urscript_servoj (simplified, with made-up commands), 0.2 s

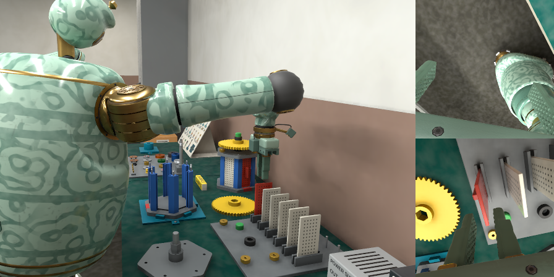R joints 116 52 -117 92 127 -92 104, 533 -333 170, -1 -1 -100, -64 -77 2, 22. L joints 149 80 -117 118 156 -133 87, 382 399 323, 0 1 -100, 0 -100 -1, 110. Torso joints 270. Base. Camera -400 -737 487, 82 54 -20, 55 -83 1
right: servoj([2.0308, 0.9107, -2.0390, 1.6030, 2.2103, -1.6030, 1.8066])
right: rq_move(205)
left: servoj([2.5987, 1.3988, -2.0420, 2.0554, 2.7181, -2.3262, 1.5195])
left: rq_move(0)
set_torso([0.270])
set_base([0.000, 0.000, 0.0000])

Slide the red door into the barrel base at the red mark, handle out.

right: servoj([1.9993, 0.9043, -2.0359, 1.5940, 2.1839, -1.5754, 1.7887])
set_base([0.000, 0.000, 0.0001])
